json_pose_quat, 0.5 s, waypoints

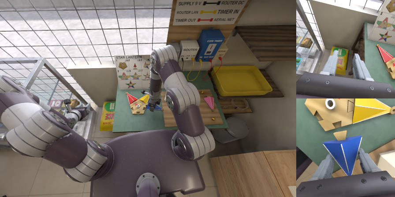R 393 -116 93, 0 0 -100, 86 -50 0, 64. L 418 344 200, 78 -7 -62, -9 -100 0, 40. Base. Camera 9 -10 890, 50 -8 -86, -16 -99 0
{"right": {"position": [0.393, -0.116, 0.093], "rotation": [0.001, 0.867, 0.498, 0.000], "gripper": 0.064}, "left": {"position": [0.418, 0.344, 0.200], "rotation": [0.021, 0.900, -0.040, 0.434], "gripper": 0.040}, "base": [0.000, 0.000, 0.000]}

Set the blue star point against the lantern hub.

{"right": {"position": [0.398, -0.092, 0.046], "rotation": [0.002, 0.851, 0.525, -0.002], "gripper": 0.062}, "left": {"position": [0.418, 0.345, 0.200]}}
